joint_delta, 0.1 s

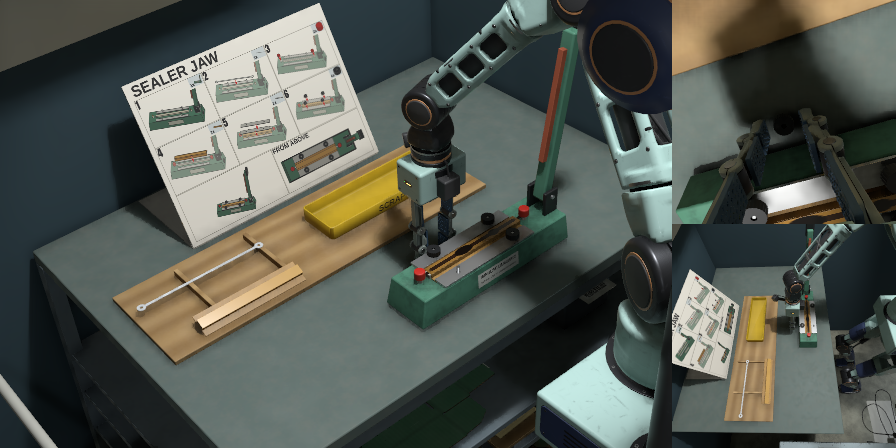R joints 25 38 28 107 -26 41 20, 506 -26 29, 1 0 -100, -3 -100 0, 36. Torso joints 372. Base. Camera -523 875 1151, 65 -45 -61, -61 -79 -8

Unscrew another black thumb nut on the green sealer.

R509478512497515523488500 B500500500
